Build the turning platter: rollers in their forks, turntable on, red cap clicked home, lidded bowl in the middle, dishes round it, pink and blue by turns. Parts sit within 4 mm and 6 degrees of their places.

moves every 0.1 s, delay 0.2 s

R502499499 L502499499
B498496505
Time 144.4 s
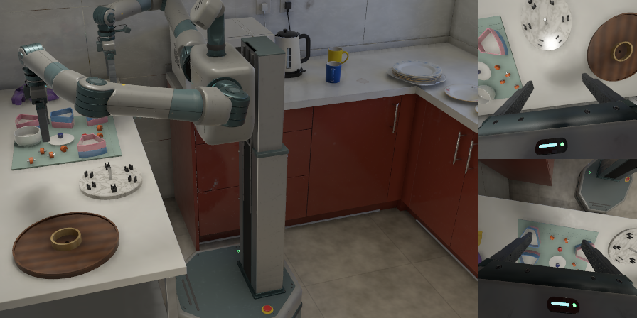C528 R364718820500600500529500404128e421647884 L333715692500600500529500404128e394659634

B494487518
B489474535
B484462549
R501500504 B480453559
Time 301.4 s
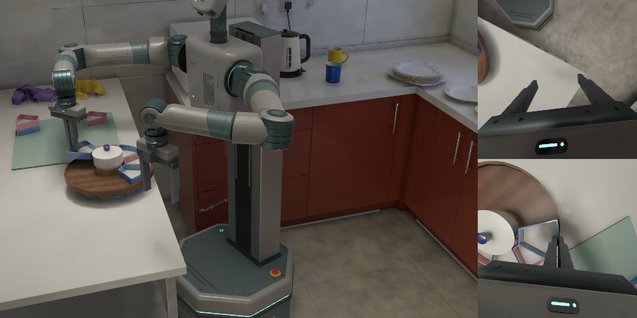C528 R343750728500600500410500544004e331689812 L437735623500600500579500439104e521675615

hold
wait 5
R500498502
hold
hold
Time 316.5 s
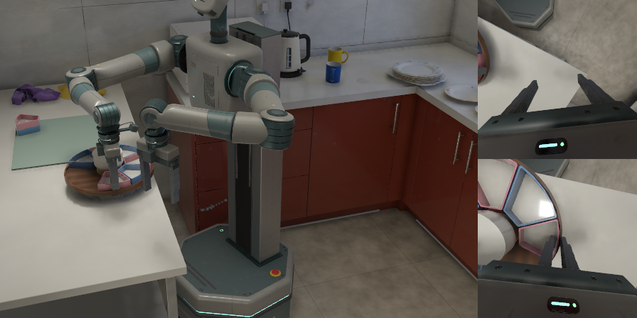C528 R390759676499600500533500405017e352693752 L437735623500600500579500439104e521675615

R485455518500507500500
R474452529500512499511
R467453537500515499500
R462460542500516500500
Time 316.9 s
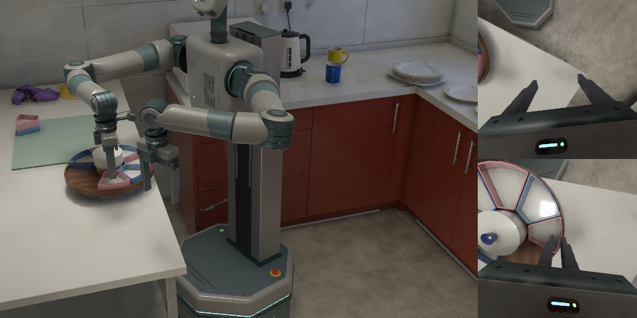C528 R387748679499600500528500404018e351687754 L437735623500600500579500439104e521675615

R460468546500516500500
R457478548501517500500
R455488550501517500500
R454497552501517500500
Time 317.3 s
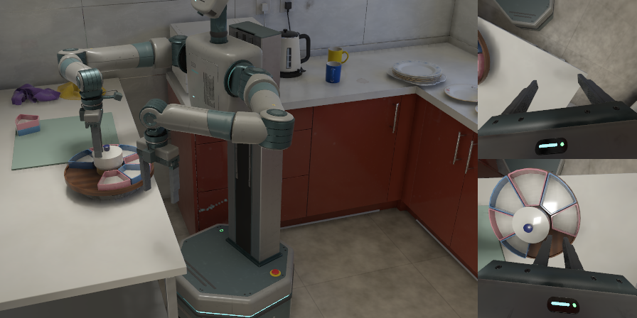C528 R374735693500600499510499400028e342680769 L437735623500600500579500439104e521675615

R453503552501517500500
R453506552500517500500
R453507552500517500500
R454508552500517500500
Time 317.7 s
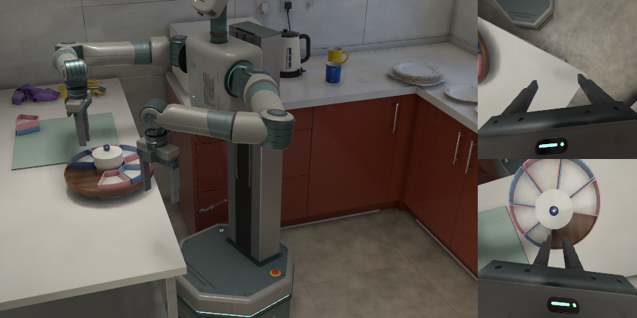C528 R358734710500600500489500401028e335679788 L437735623500600500579500439104e521675615

R454508552501517500500
R454508552501516500500
R454508552500516500500e499504552
R454508551500517500500e500502551 Le497501500
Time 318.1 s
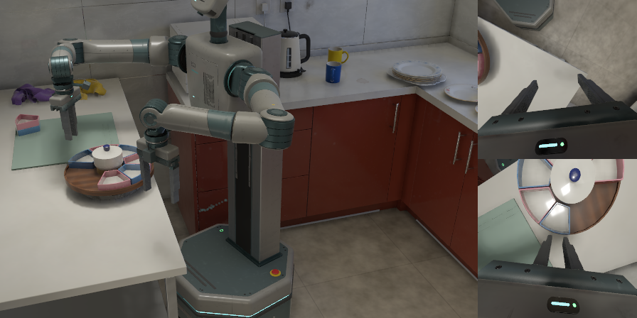C528 R342737727500600500469500405028e331682809 L437735623500600500579500439104e522675615

R453508551500517500500
R453508552500517501500
R454507551500517501500
R454508551501517501500
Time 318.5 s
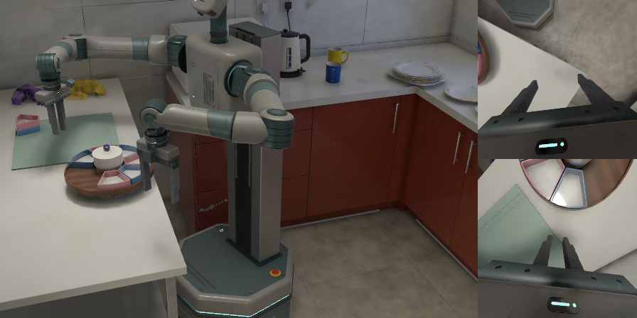C528 R325740745501600500451500413028e331683827 L437735623500600500579500439104e522675615

R454508551501517500500
R454508551500517500500
R454508551500517500500
R454508552500517501500
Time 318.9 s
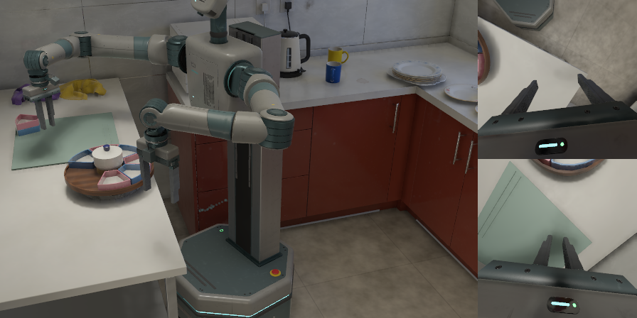C528 R309743762501600500434501424028e333685841 L437735623500600500579500439104e521675615

R454508551501516501500
R454508551501517501500e506499517
R454508551500517501500
R454507551500517501500
